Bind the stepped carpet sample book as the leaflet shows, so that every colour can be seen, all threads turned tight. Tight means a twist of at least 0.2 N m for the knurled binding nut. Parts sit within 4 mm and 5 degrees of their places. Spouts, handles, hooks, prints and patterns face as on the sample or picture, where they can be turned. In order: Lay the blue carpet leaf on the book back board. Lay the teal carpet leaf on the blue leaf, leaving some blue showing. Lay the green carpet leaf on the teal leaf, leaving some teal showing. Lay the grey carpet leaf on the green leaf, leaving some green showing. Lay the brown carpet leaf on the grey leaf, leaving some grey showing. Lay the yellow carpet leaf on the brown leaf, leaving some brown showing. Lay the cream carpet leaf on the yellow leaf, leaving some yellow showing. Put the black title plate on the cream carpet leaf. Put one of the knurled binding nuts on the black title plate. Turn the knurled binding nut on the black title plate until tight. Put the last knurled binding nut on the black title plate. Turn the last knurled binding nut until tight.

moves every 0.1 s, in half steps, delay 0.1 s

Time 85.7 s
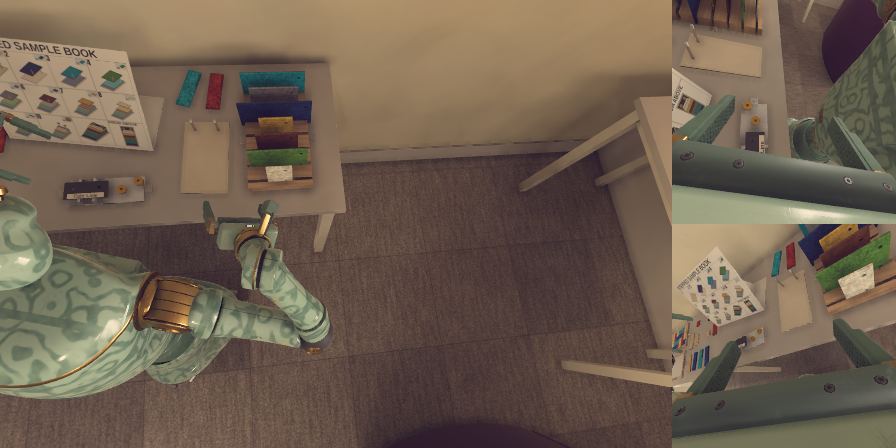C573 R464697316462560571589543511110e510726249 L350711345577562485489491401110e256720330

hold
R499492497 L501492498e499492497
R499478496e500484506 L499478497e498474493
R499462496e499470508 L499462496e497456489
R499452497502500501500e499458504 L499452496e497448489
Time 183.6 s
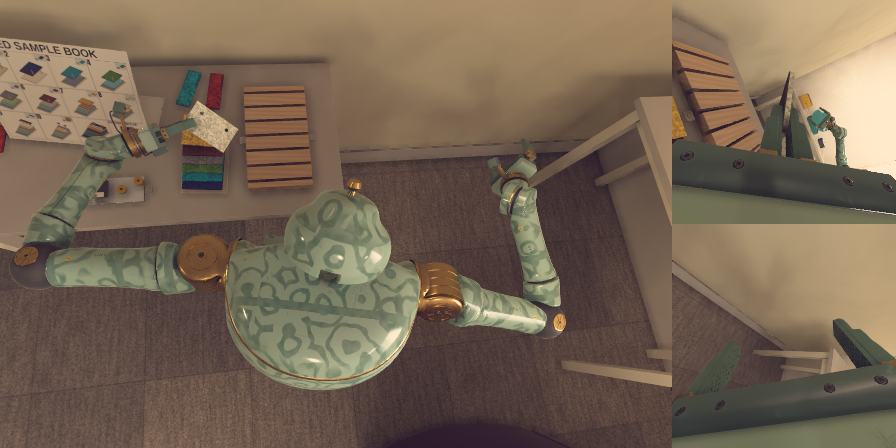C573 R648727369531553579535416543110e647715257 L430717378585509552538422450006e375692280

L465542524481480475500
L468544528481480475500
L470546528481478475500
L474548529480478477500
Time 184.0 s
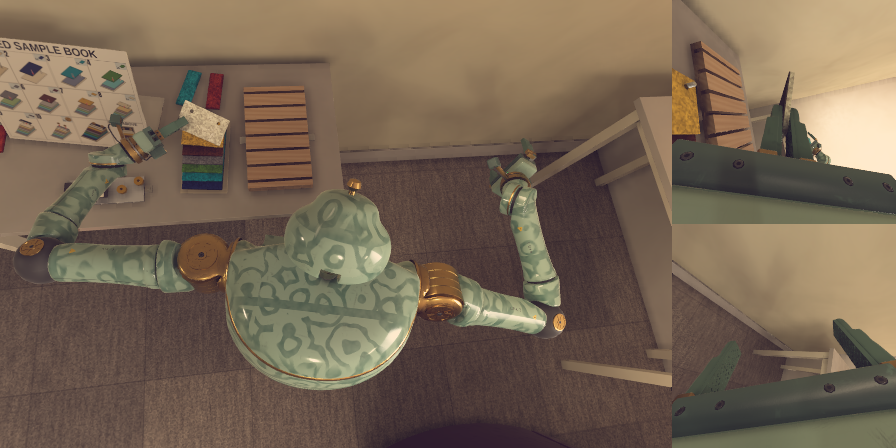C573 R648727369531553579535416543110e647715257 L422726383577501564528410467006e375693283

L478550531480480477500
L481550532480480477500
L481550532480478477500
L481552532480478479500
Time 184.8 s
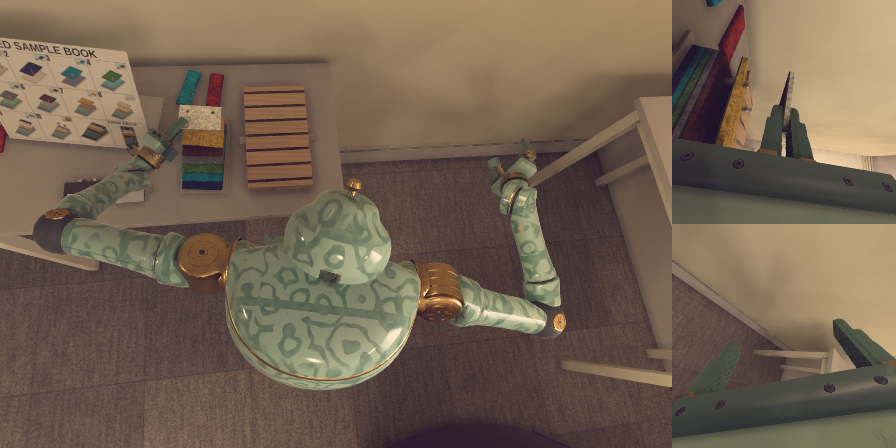C573 R648727369531553579535416543110e647715257 L414751396555500583501400499006e377699299

L500528500
L500512500
hold
hold
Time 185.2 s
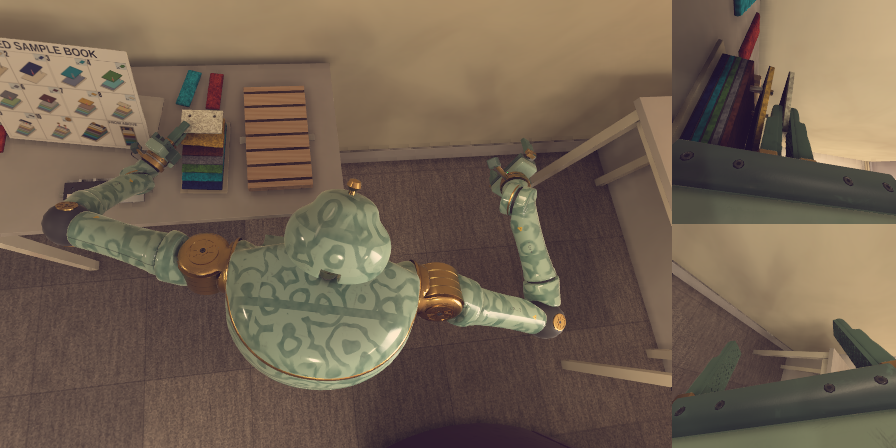C573 R648727369531553579535416543110e647715257 L414756397555500584501400500006e378701304

hold
L497502497497498501500
L495506496497496503500
L496508499
L498510499499500502500
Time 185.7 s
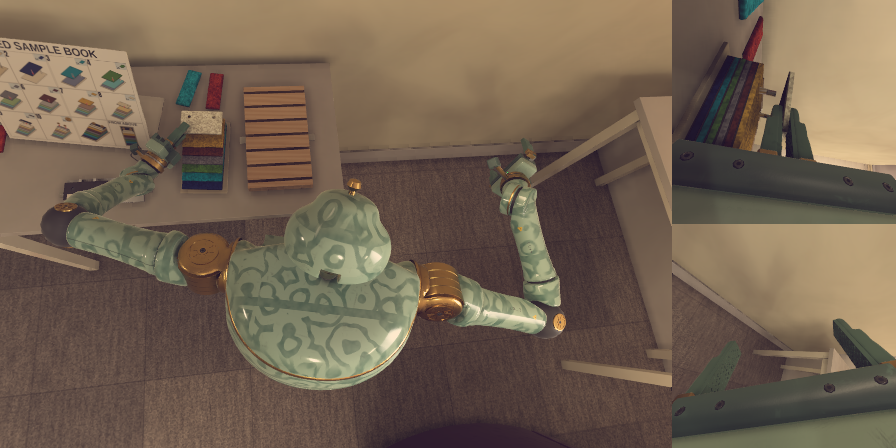C573 R648727369531553579535416543110e647715257 L413757396553502585502400501006e378701303

L500508500
hold
hold
hold
L500502500497500501500
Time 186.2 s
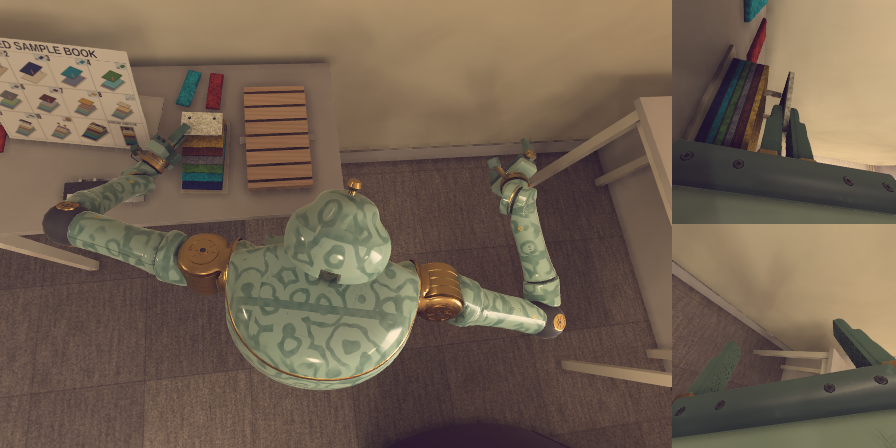C573 R648727369531553579535416543110e647715257 L413759397553503585503400502006e378701304

L500504500
L501506498
L501508498499502502500
L500504500497502503500
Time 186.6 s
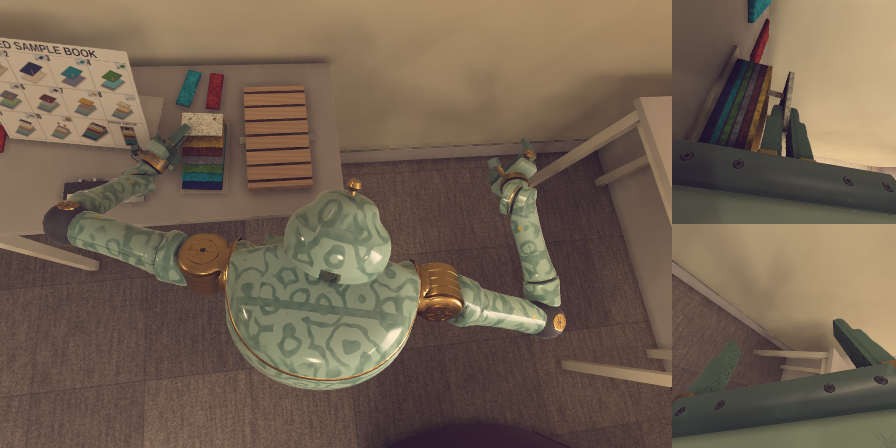C573 R648727369531553579535416543110e647715257 L413760396553504584504400503006e378701304

L500500500494500504500
L500498500492500506500
L500496500492500506500
L500496500491500508500
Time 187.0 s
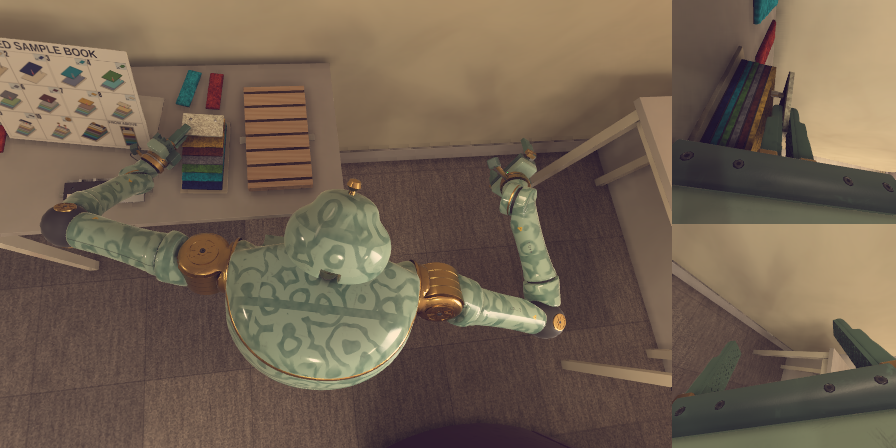C573 R648727369531553579535416543110e647715257 L413760397554510584508401508006e378701303

L502498501492500506500
L500496500
hold
hold
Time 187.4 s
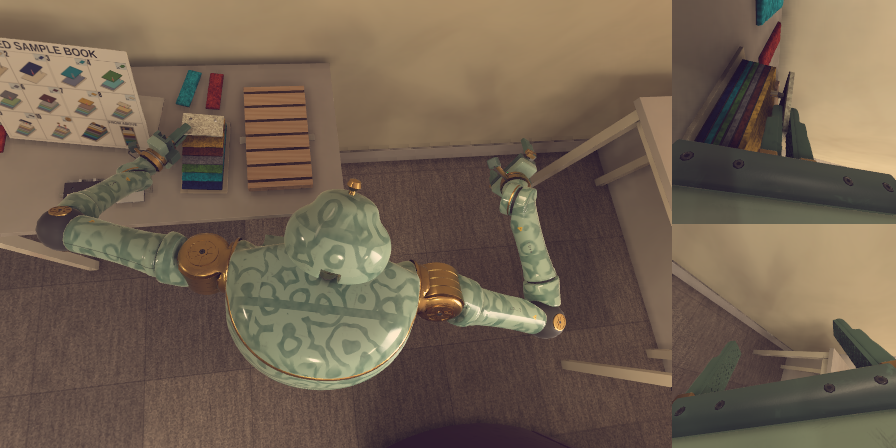C573 R648727369531553579535416543110e647715257 L413760397553516583511401512006e377699301

hold
L501500498499500502510
hold
hold
hold
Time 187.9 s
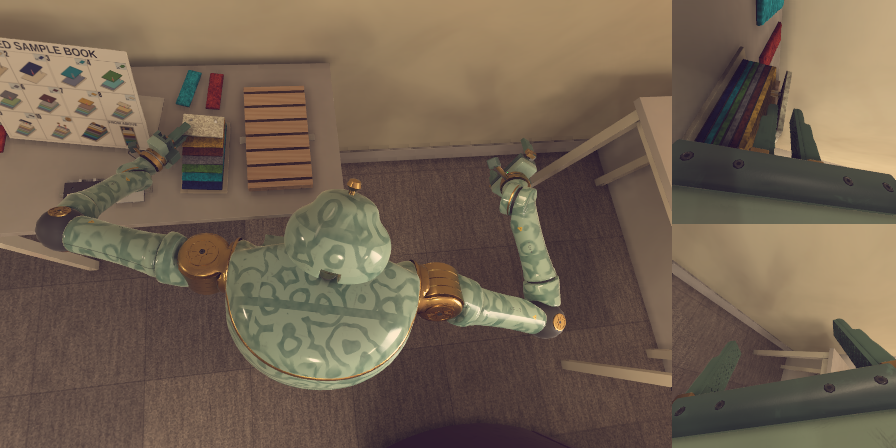C573 R648727369531553579535416543110e647715257 L413760397553517583511401512016e377699301

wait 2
L495498496
L483498488
L473498479
L466498474
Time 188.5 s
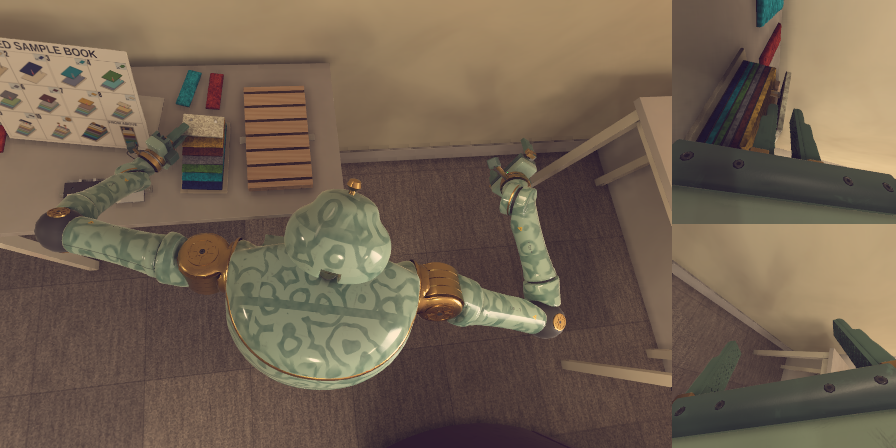C573 R648727369531553579535416543110e647715257 L411760396553516583511401512016e377699300

L467488477
L473472481
L478458483
L483452486
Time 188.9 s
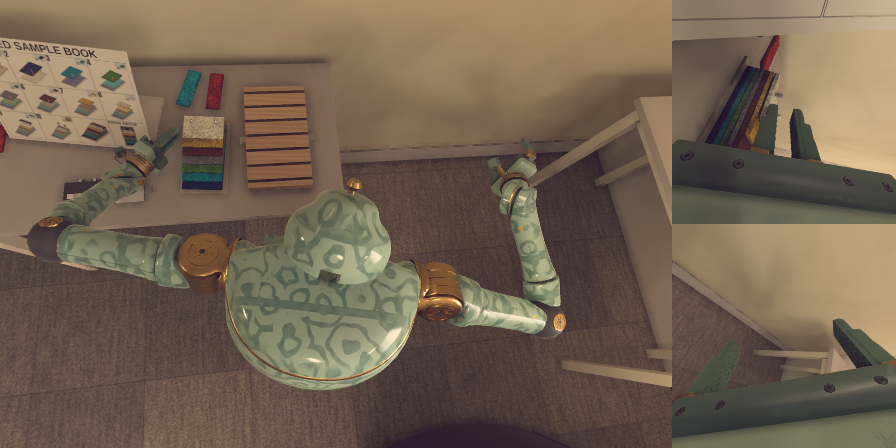C573 R647727369531553579535416543110e647715257 L405757391553517583511401512016e376697294

L490460493
L497480497
hold
hold
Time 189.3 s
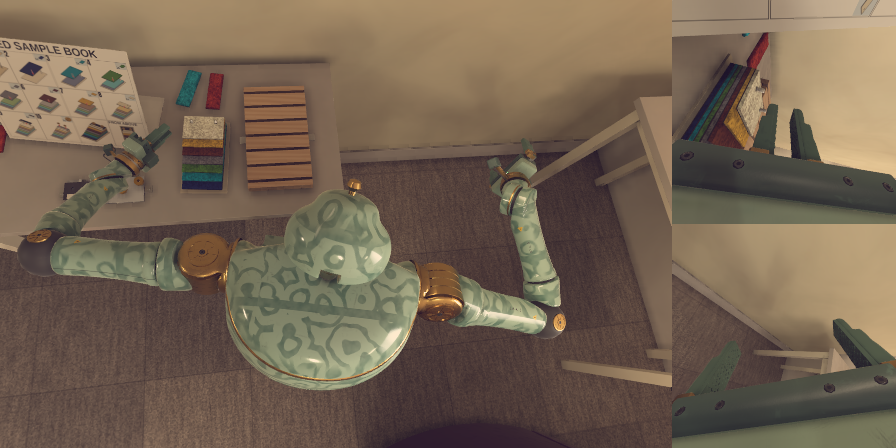C573 R648727369531553579535416543110e647715257 L402749389553517583511401512016e375694287

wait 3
L500500500
hold
hold
L497496495499494504540
L494490487496486511540e498496460
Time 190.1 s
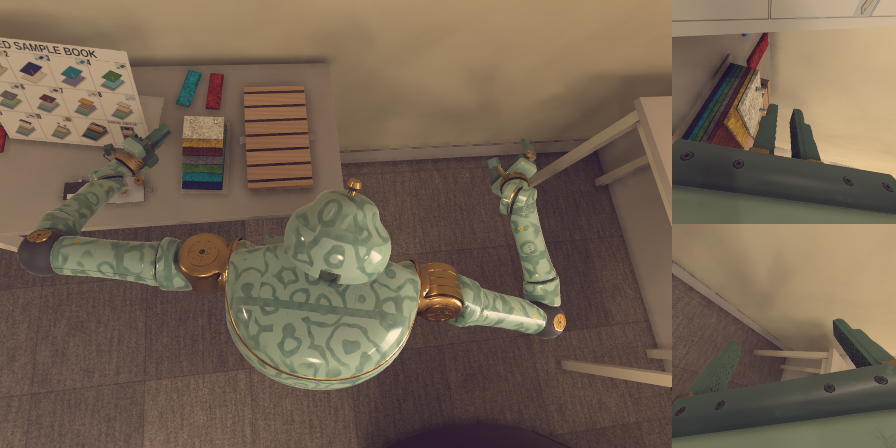C573 R648727369531553579535416543110e647715257 L402749389553517583511401512016e375694287

L489482482493480517540e499498439
L486478479491476520530e503496432
L483478476491472522500
L481480473489472522500
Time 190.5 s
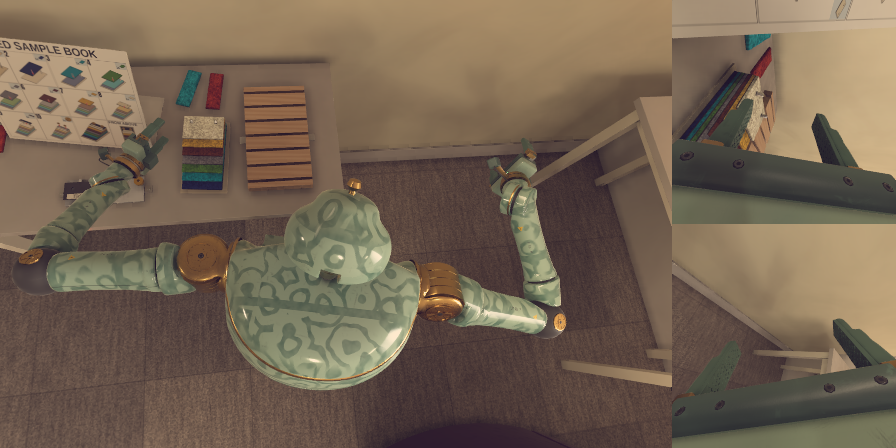C573 R648727369531553579535416543110e647715257 L400746386538525589520404519076e375693276

L481478473489472522500
L482478471491472522500
L480478471490474524500
L476478471490474524500
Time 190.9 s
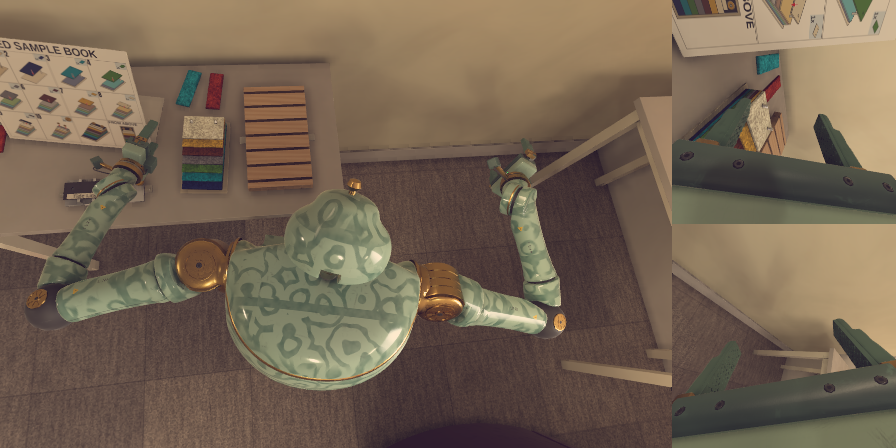C573 R648727369531553579535416543110e647715257 L396741380513537592530410531076e379705260

L469476471491474527500
L463476471493476529500
L455482471492484533500
L444490472493490534500
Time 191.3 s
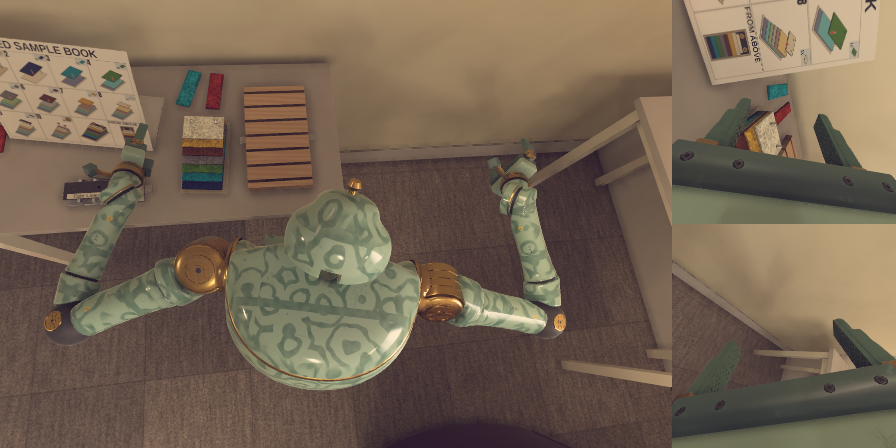C573 R648727369531553579535416543110e647715257 L390736373488543590540419544076e383712253

L429506473493492534500e510496476
L417520476490492532500e507498483
L419528478483484526500e501500498
L429532479482476517500
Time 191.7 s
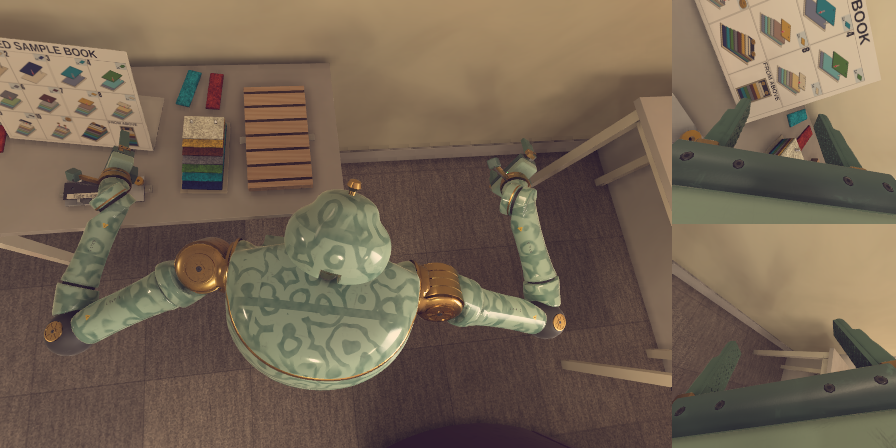C573 R648727369531553579535416543110e647715257 L376737367472543585555435552076e385710249

L442530479479472512500
L450526478479470508500
L459522478479470506500
L461520479479470506500e486496537
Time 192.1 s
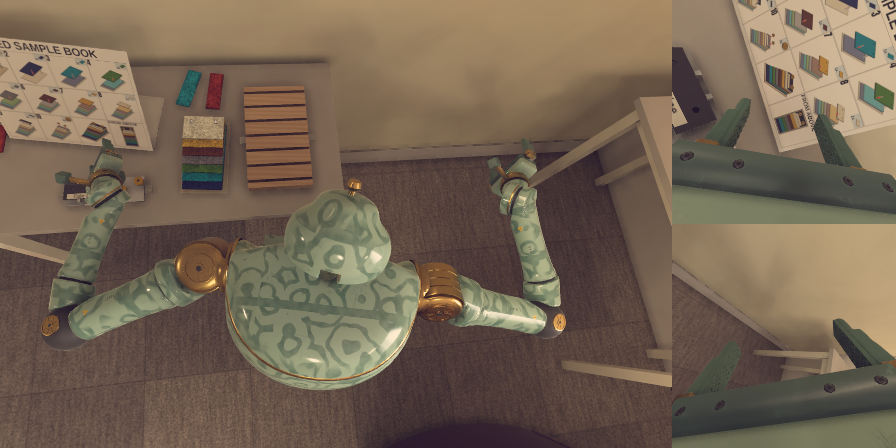C573 R648727369531553579535416543110e647715257 L362743363452551571550450571076e383709252

L464518480477468505500e484498543
L469516480477468505500
L469516478478470503500
L471516478478470503500
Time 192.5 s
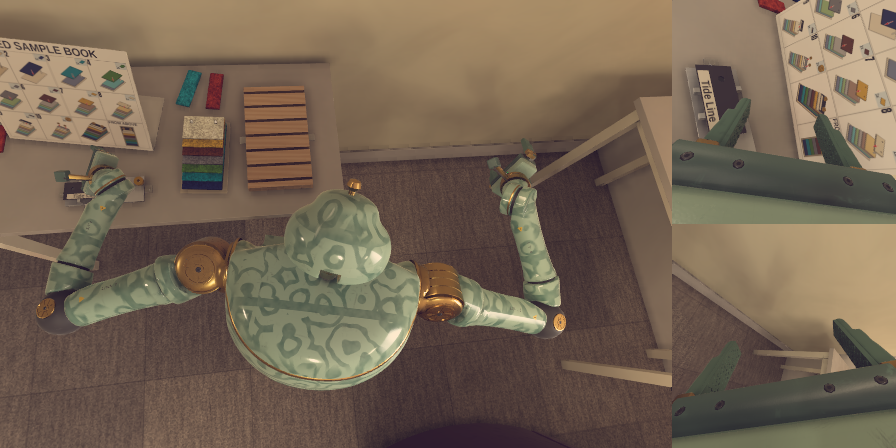C573 R648727369531553579535416543110e647715257 L354748358435559549533464587076e380708260

L473514479477470505500
L473512479475470505500
L476512478476470503500
L476514478476472503500
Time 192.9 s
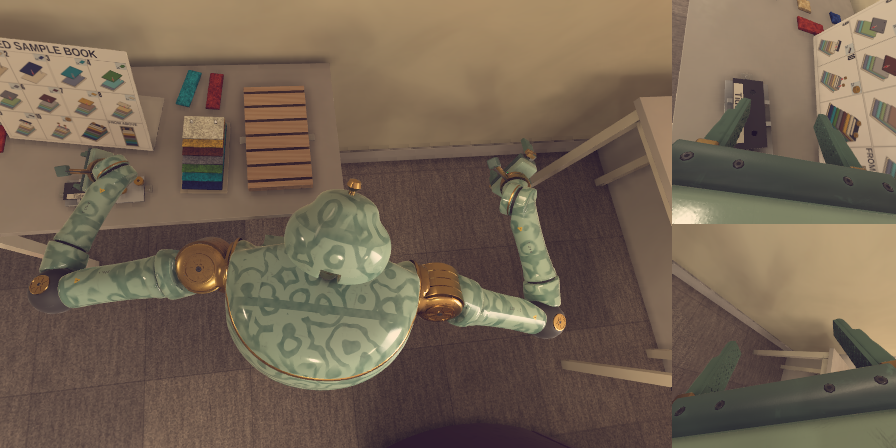C573 R648727369531553579535416543110e647715257 L348751353425562522513481597076e377703271

L478520478478472503500
L480528479480474504500
L487538488485482501500
L496542494e498482539
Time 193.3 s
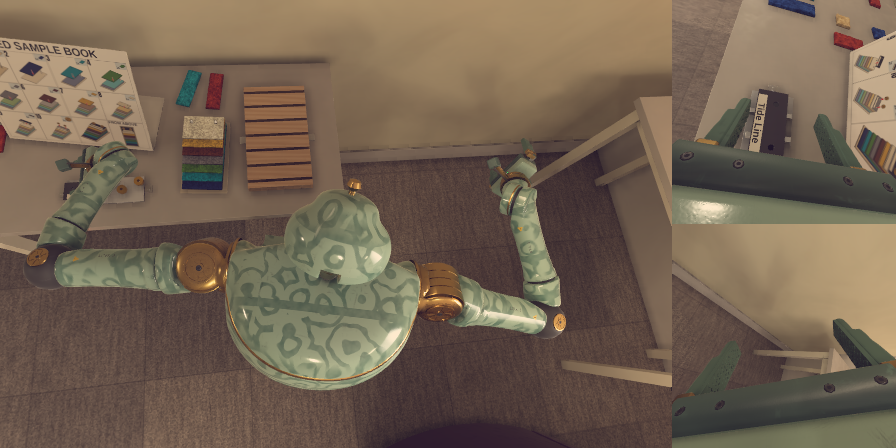C573 R648727369531553579535416543110e647715257 L343755348422562496493497600076e375699283

L501528498
L501512498500500500500
hold
L500502500
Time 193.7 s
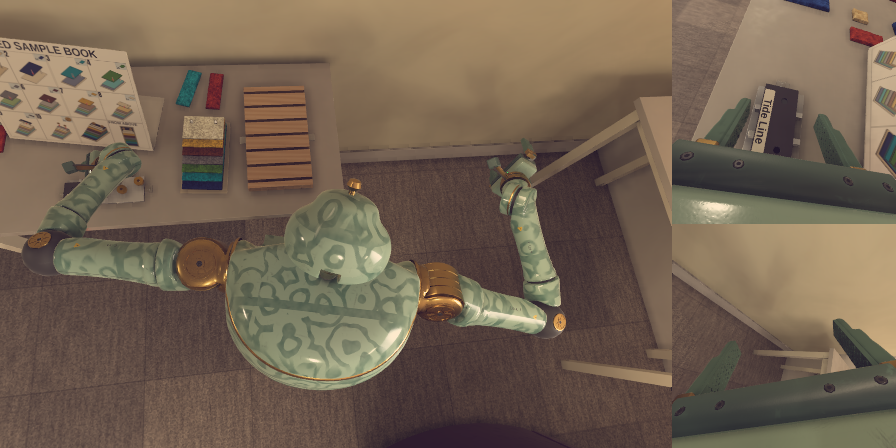C573 R648727369531553579535416543110e647715257 L342761348422561491489500599076e375697288

hold
hold
hold
L495516496
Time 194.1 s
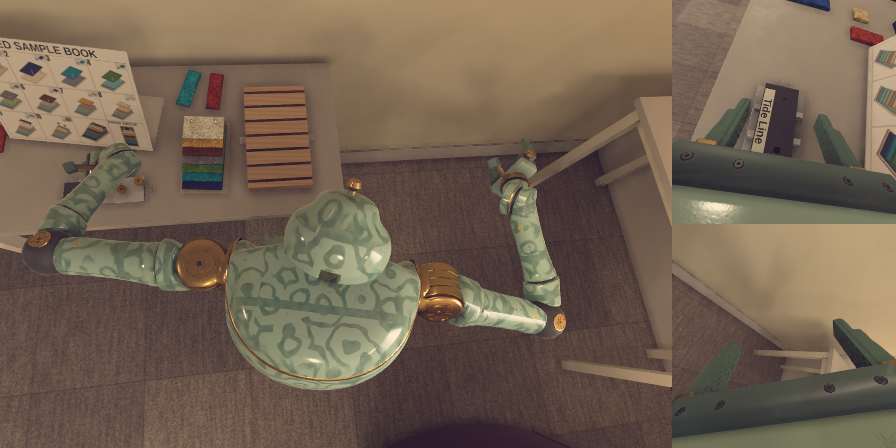C573 R648727369531553579535416543110e647715257 L342762348422561491489500599076e375697288

L490532491
L492538493
L497534497
L501520498
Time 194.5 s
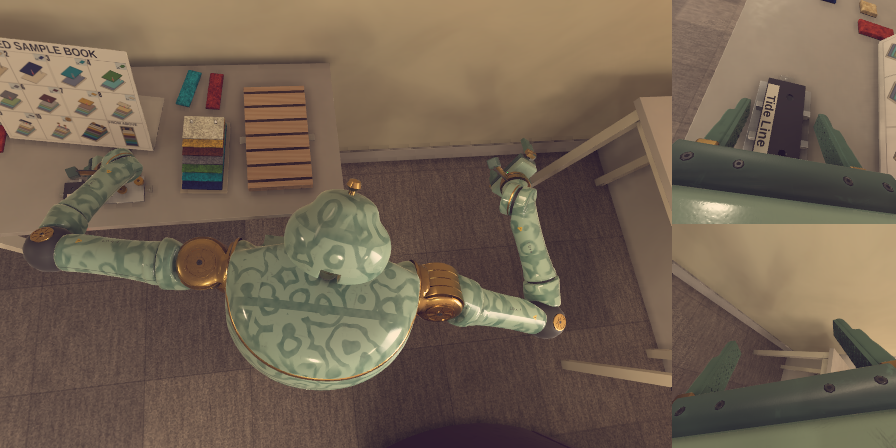C573 R647727369531553579535416543110e647715257 L341768347422561491489500599076e375697290

hold
hold
hold
L500500500500500500460
L500500500500500500460
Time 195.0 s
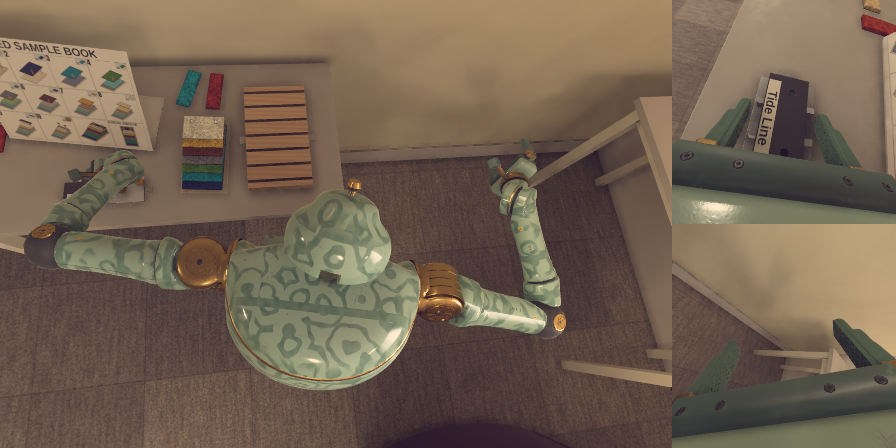C573 R648727369531553579535416543110e647715257 L341770346422561491489500599076e375697291

L500500500500500500460
L500498500500500500460
L500498500500500500490
L500500500500500500490
L500496500500500500490
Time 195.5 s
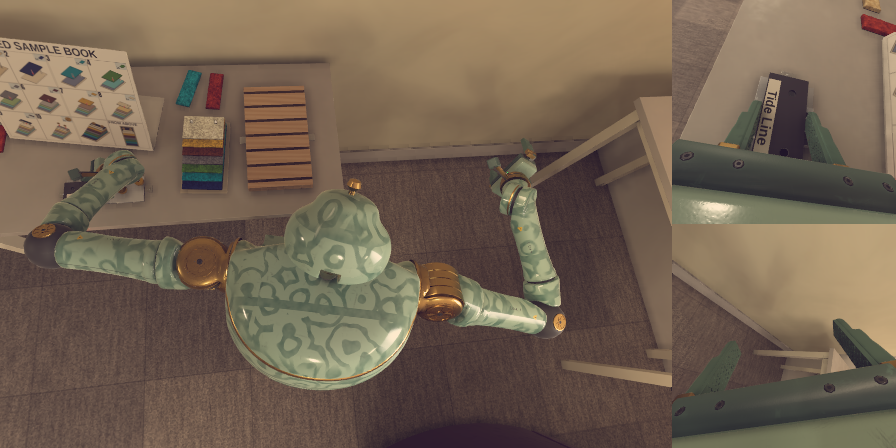C573 R648727369531553579535416543110e647715257 L341770347422561491489500599052e375697291

L504478501
L511460506
L530448518
L554442534
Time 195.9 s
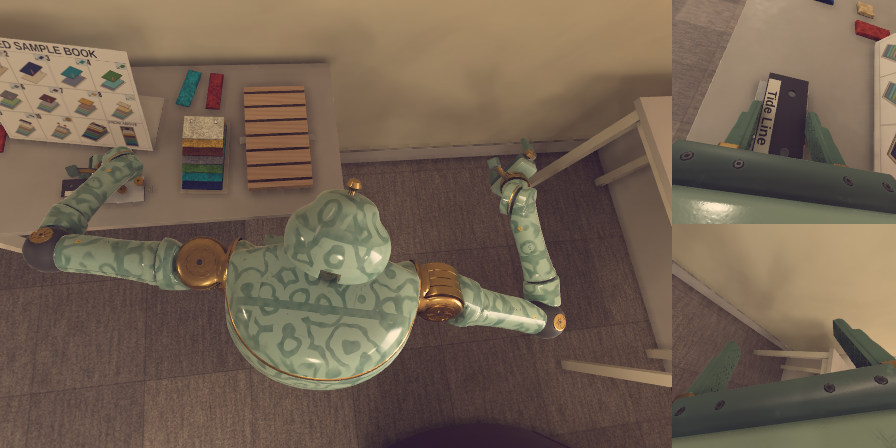C573 R647727369531553579535416543110e647715257 L343764348422562491489500599052e375697289

L569444547500502500500
L574450551
L578458552
L582464553499502502500
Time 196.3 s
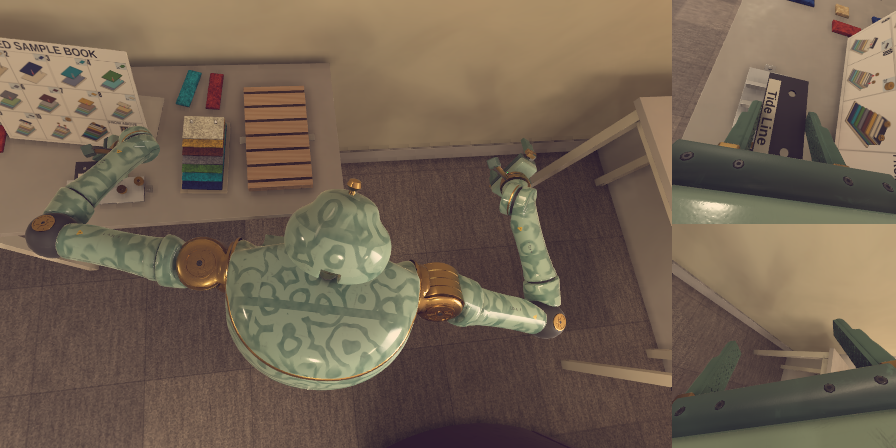C573 R648727369531553579535416543110e647715257 L357753358422562493491500600052e376695296

L583470556
L585474557498502499500
L585480557
L585484557500502500500
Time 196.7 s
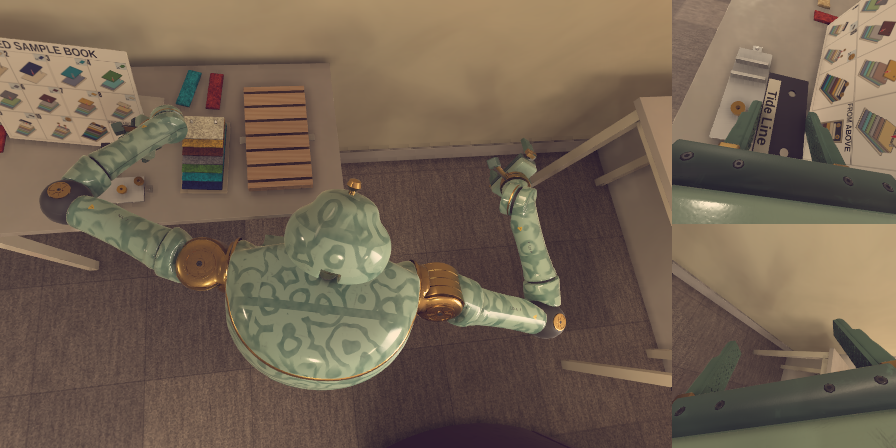C573 R648727369531553579535416543110e647715257 L376747370421561493492501600052e381692313

L585490557e550476581
L585496555501502498500e560476582
L587502557501504498500
L587508557
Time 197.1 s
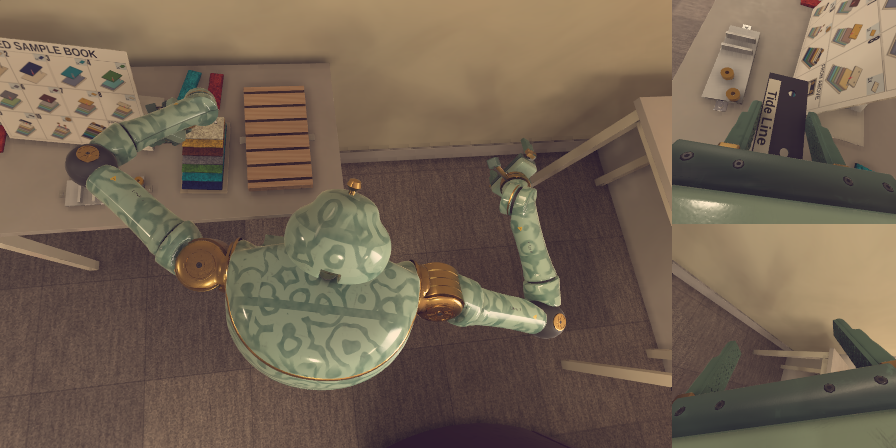C573 R648727369531553579535416543110e647715257 L394745383421561495493500600052e392687332

L585514555
L584518554500502500500
L580526553500504500500
L573532548
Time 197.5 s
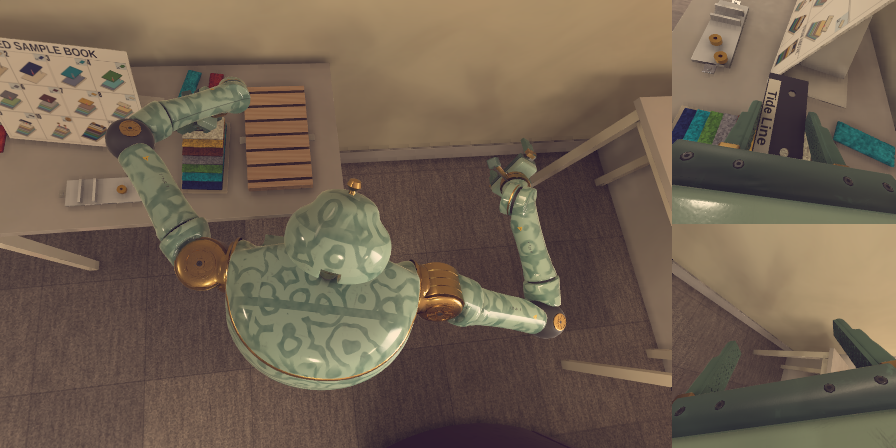C573 R648727369531553579535416543110e647715257 L413749396421561495495501600052e409687347

L552532535
L533528521501502498500
L514520509
L501510503
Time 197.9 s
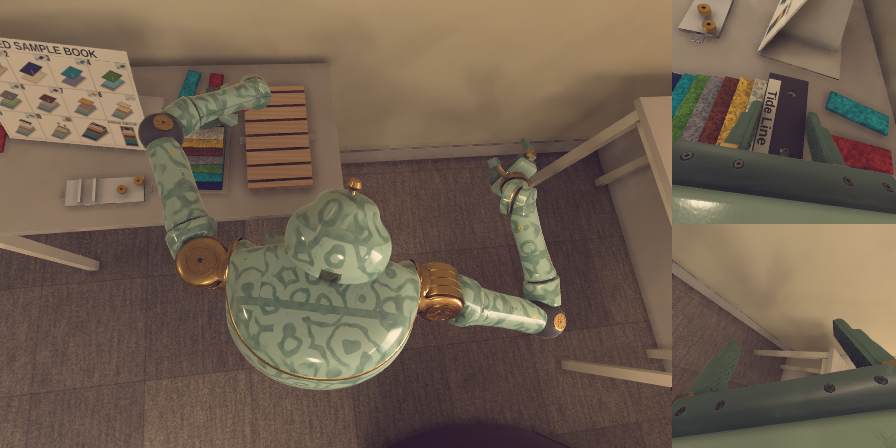C573 R648727369531553579535416543110e647715257 L423755403421561496496501600052e422693355

hold
hold
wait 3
L499498497
hold
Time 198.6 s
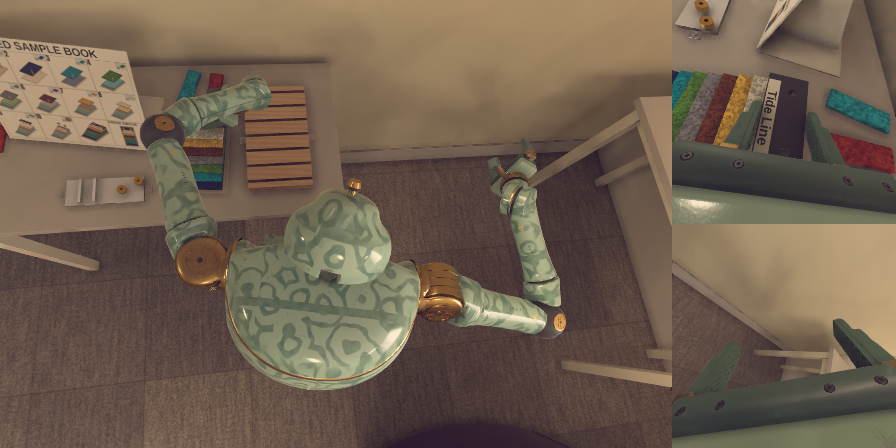C573 R648727369531553579535416543110e647715257 L423756403421562497496501600052e422694355

hold
hold
L490502499499500502500
L484506499
L488510498501500503500
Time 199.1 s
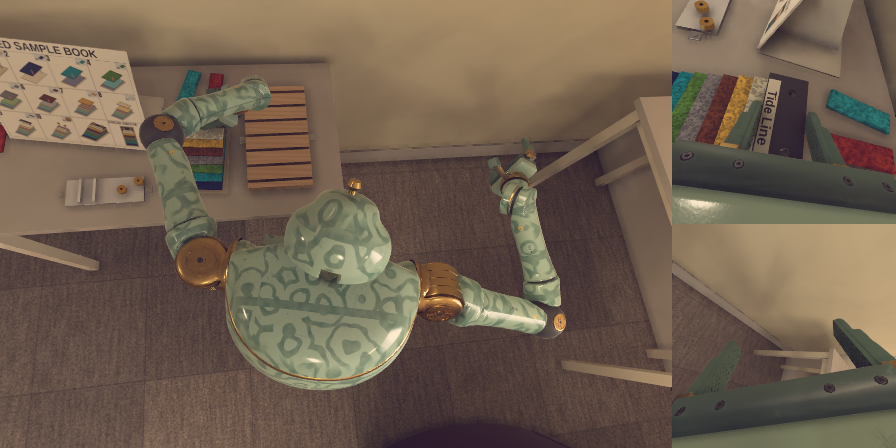C573 R648727369531553579535416543110e647715257 L422756403421561497496501600052e422694355

L494510498
L498512499
L500512500
L500512500
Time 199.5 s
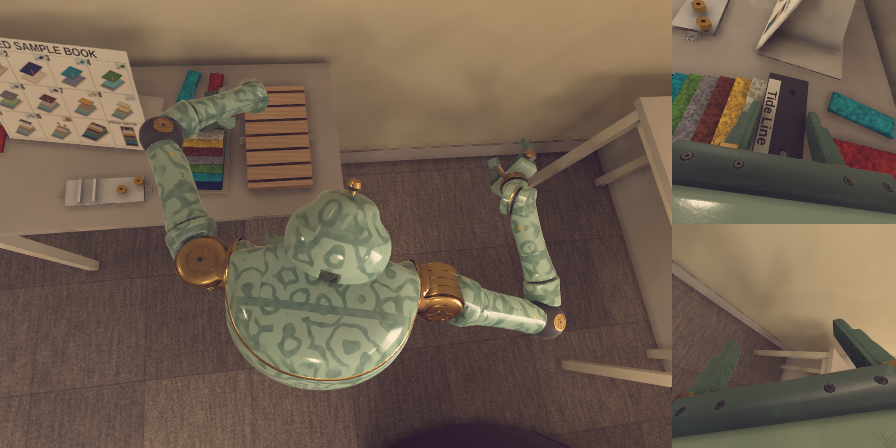C573 R648727369531553579535416543110e647715257 L420759403420560497496500600052e421696354

L501514498
hold
hold
hold
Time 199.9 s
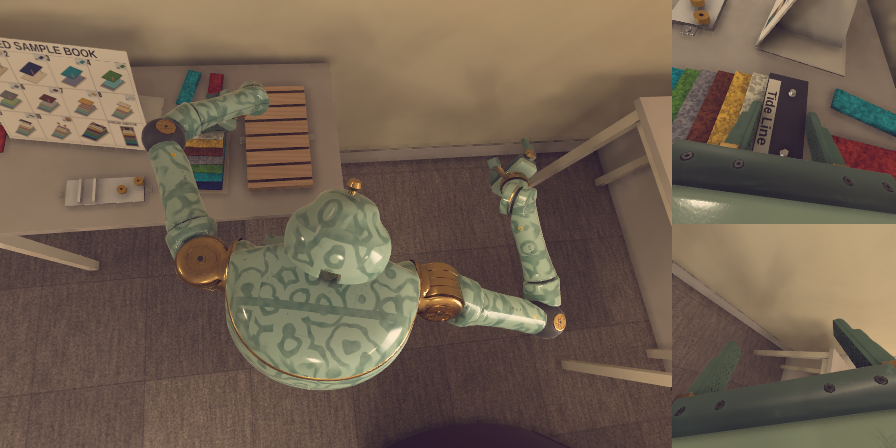C573 R648727369531553579535416543110e647715257 L420761403420560497496500600052e422697355

L500500500500500500518
hold
hold
hold
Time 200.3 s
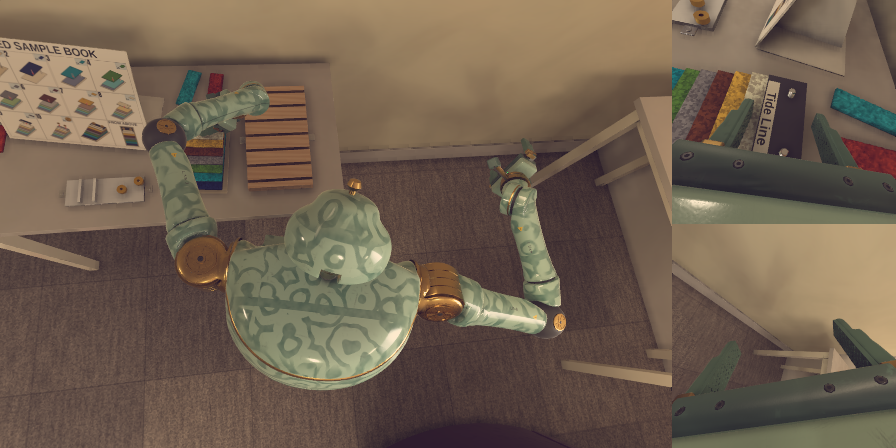C573 R648727369531553579535416543110e647715257 L421761403420560497496500600070e422697355

L498496499
L498486499
L501468496501498496500
L504446493502496494500
L510436482506492487500
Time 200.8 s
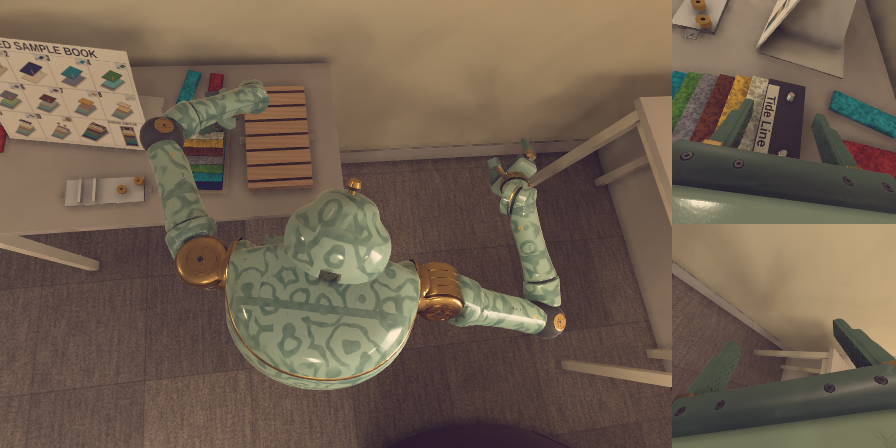C573 R648727369531553579535416543110e647715257 L421758402421561497496500600070e421695354

L518442470511488478500
L524458459513484473500
L528480452514482469500
L531500449514482469500e455496471
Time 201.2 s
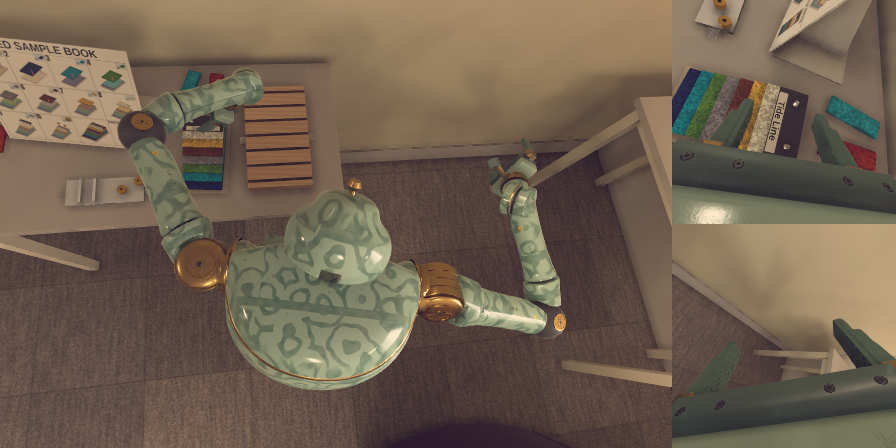C573 R648727369531553579535416543110e647715257 L424746397431572496488494599070e414684350

L531512449514482469500e453504468
L532520447514482469500e454508466
L534522446514482469500e458516468
L533518450513484473500e464512469
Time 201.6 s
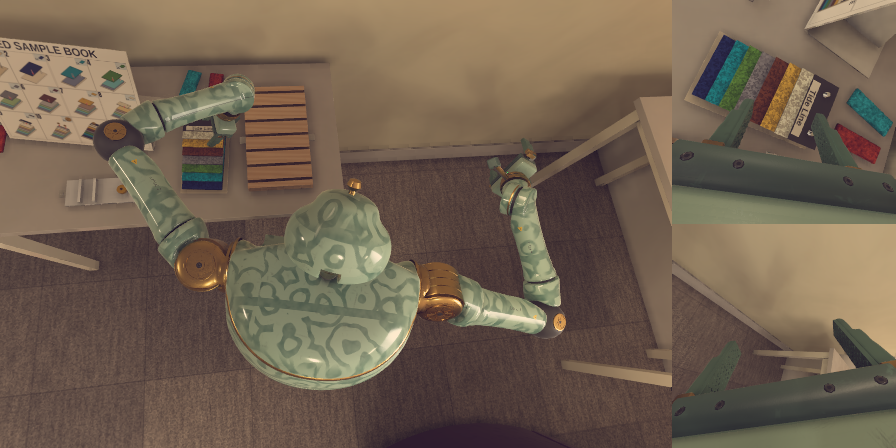C573 R648727369531553579535416543110e647715257 L431748386450586498473487595070e404684343

L526510458510486476500e467510471
L519504473506490481500
L508502488503494490500
hold
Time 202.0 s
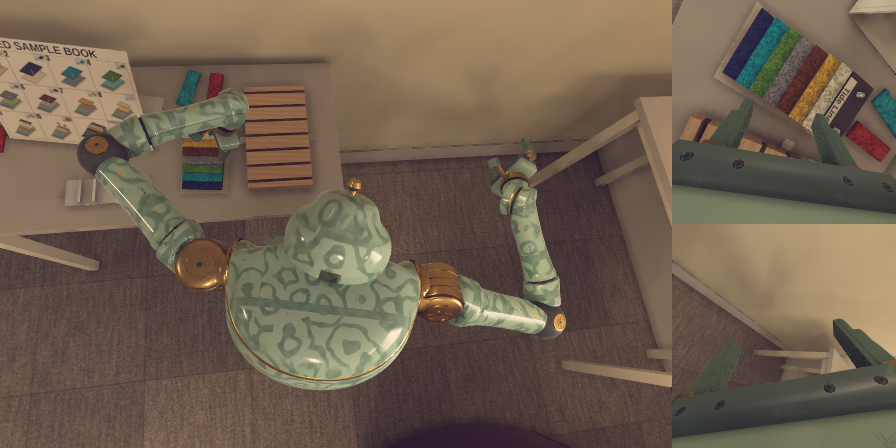C573 R648727369531553579535416543110e647715257 L437750378465593501462485591070e397686337

hold
hold
hold
B500506502
B499515505
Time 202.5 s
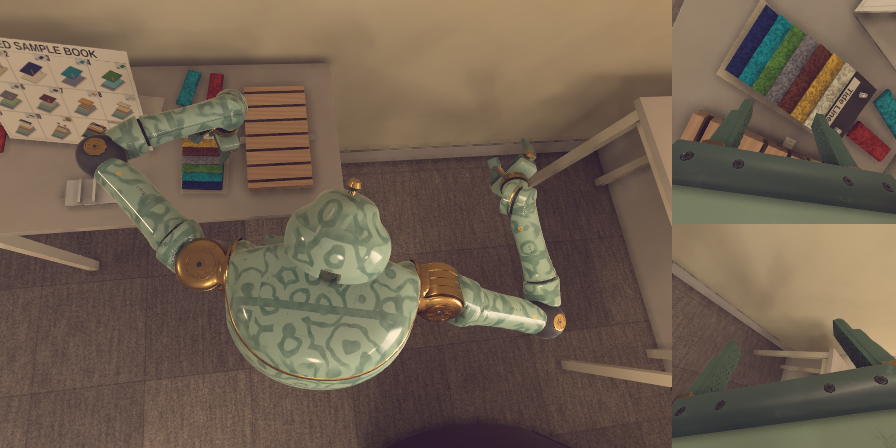C573 R648727369531553579535416543110e647715257 L437750377467594501460485590070e397686337

B498526507
B498535510
B497543513
L498500499 B496549514
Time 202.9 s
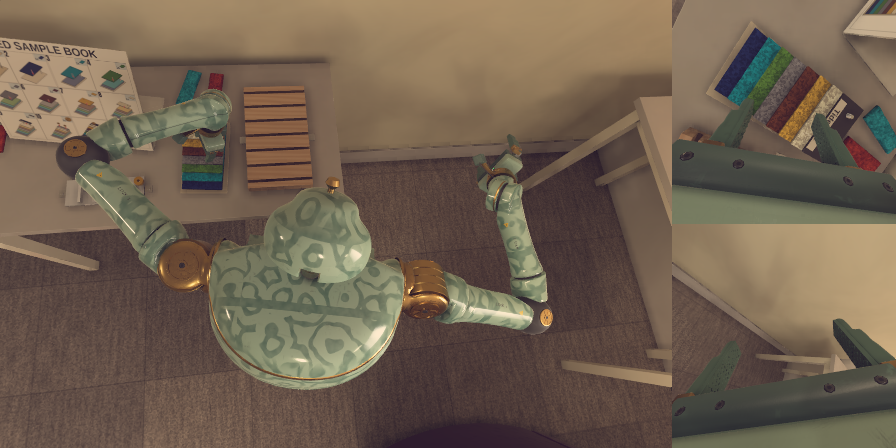C573 R635727372529553580534416543110e637715260 L425750376466594500458485590070e385686335

B496552515
B497552515
B497550515
B497546514
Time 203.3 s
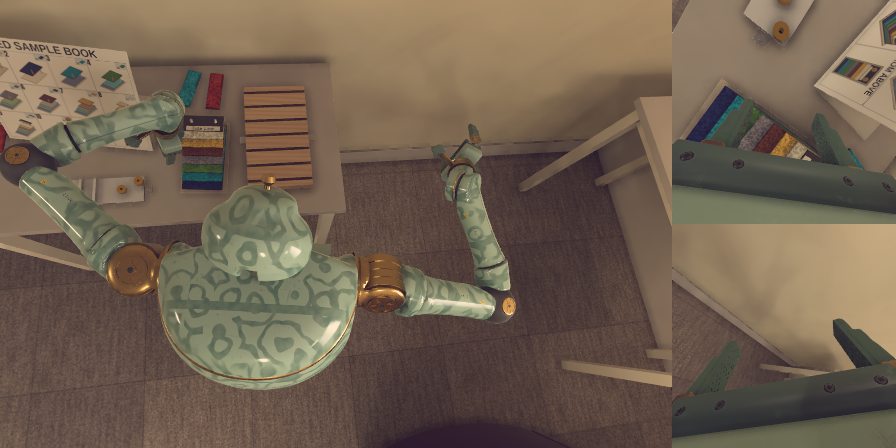C573 R607727378525553581532416545110e615715267 L397750372467594499454485588070e360686330

B497540512
B497532509
B498522507
B499512504
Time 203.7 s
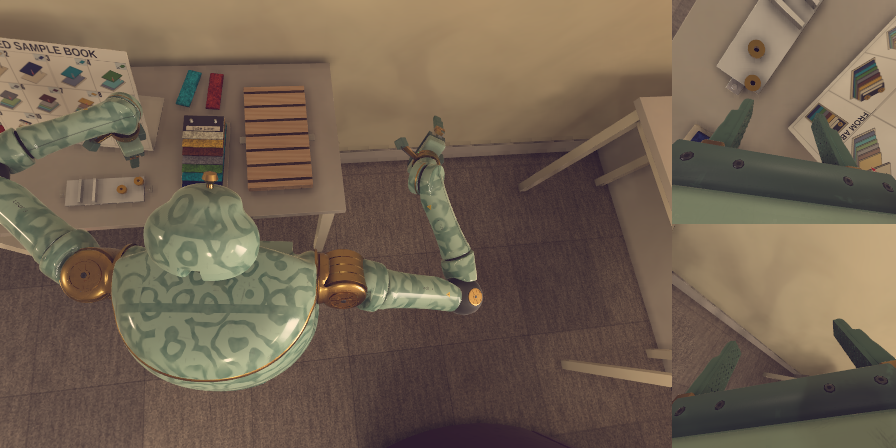C573 R587727382523553582530416546110e597715271 L377751369467594498451485586070e339686324

hold
hold
hold
hold
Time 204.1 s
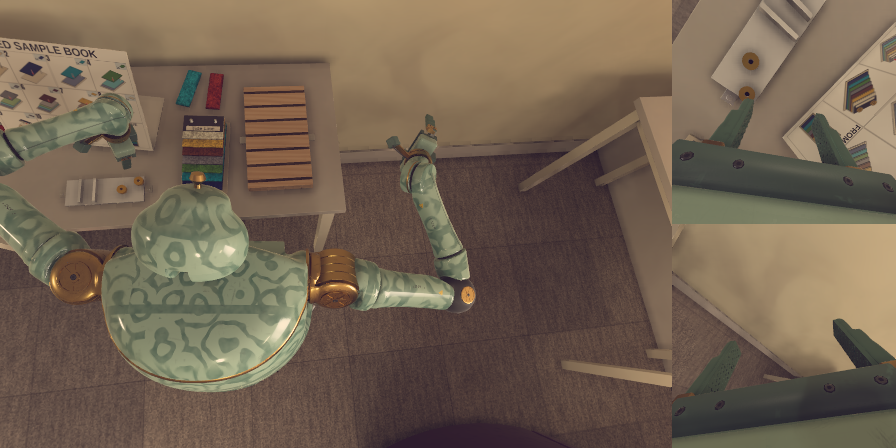C573 R582727383522553582530416546110e594715271 L372750368467594497451485586070e336686323

L499502497501500498474
L505508491501498492500
L510518482502496486500
L514526471503492478500
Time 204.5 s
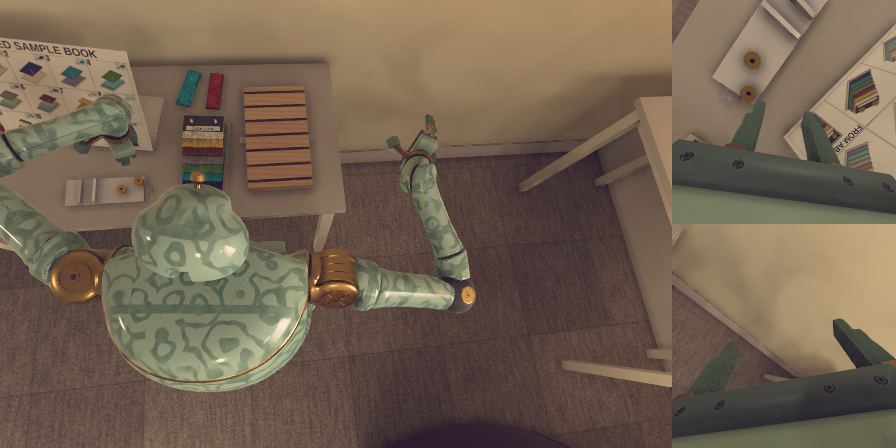C573 R582727383522553582530416546110e594715271 L372751367468595497450486586044e335687322

L516530463503490472500
L516542463504492468500
L517552468505492470500
L512550476503492478500
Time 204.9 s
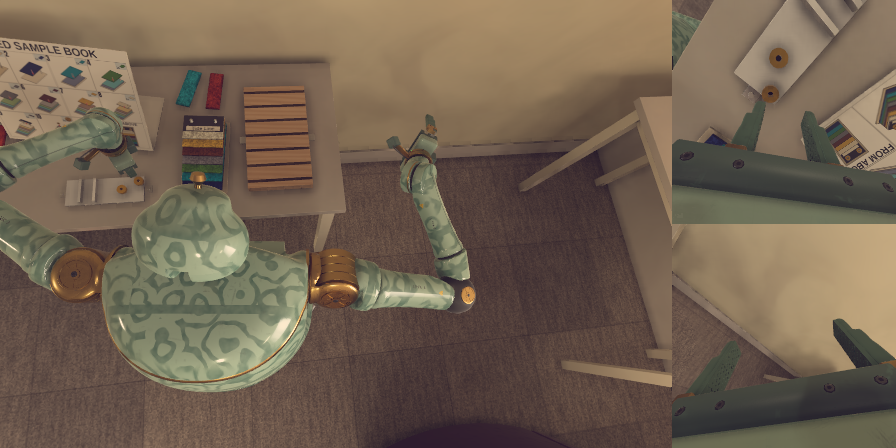C573 R582727383522553582530416546110e594715271 L376759360488599498443494582044e329692314

L506540487500496485500
L504524495
L501510498501500498500
L501504498
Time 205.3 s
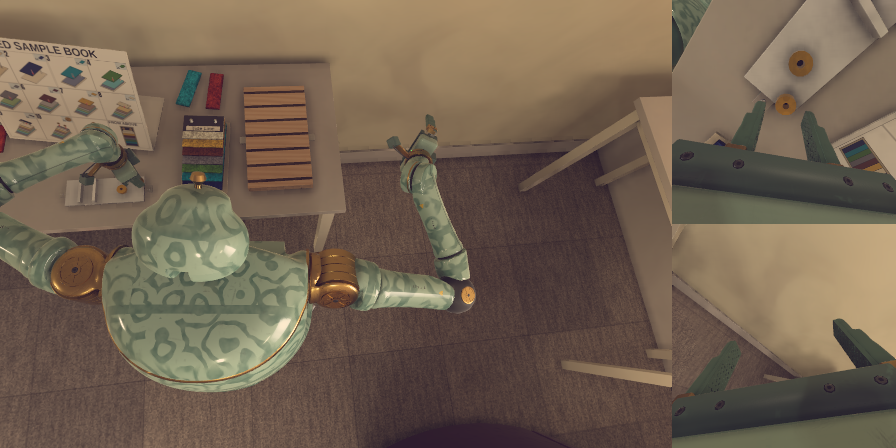C573 R582727383522553582530416546110e594715271 L378768357500600500440500580044e327696308

hold
hold
L500500500
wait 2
L496510499
